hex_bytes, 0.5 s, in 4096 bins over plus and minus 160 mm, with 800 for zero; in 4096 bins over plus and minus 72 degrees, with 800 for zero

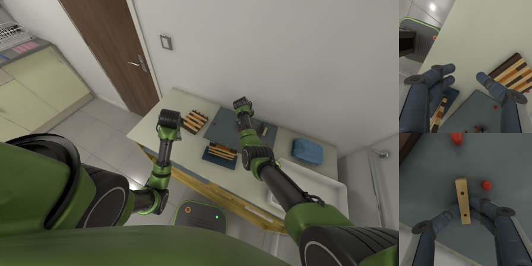R 306 773 573, 0 100 0, -94 0 -34, 12, tips 0 -16 145, 12 13 147, -12 13 147. L -122 645 412, 0 100 0, -5 0 100, 35, tips 0 27 145, 12 -25 146, -12 -25 147. Base. Camera 800, 0 84 54, 100 0 0

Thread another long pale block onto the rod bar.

8578BA5688008027B9FFF800800800800800800800800800800800800800800800B87800800800800800800800800800800800800
